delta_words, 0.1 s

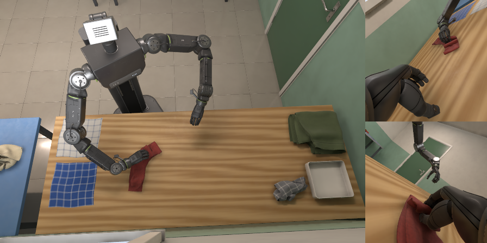R -235 1416 367, 50 80 33, 67 -60 44, 5, tips 13 33 103, 18 50 105, 4 51 105, -11 50 102, -23 51 92. L 70 1315 559, -6 99 -13, 38 14 91, 52, tips 12 -7 105, 18 -71 105, 3 -72 105, -11 -72 102, -23 -72 92. Base. Camera 2217, 0 92 38, 100 0 0

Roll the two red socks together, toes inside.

R left 2 up 1 near 2 tipnear 4 tipleft 7 open 15t500488502i500506501m500505501r500506500l500506500 L right 0 open 1t500500500i500500500m500500500r500500500l499497499 B500500500
